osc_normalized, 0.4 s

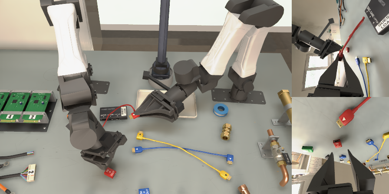R 406 -141 53, 21 45 -86, -90 44 1, 40. L 256 -63 98, 70 -68 -22, -10 22 -97, 9. Camera 773 4 737, -68 -5 -74, -9 100 0

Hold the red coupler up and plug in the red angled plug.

[0.024, -0.017, -0.026, -0.009, -0.064, 0.096, -0.08, 0.000, 0.000, 0.000, 0.000, 0.000, 0.000, 0.84]
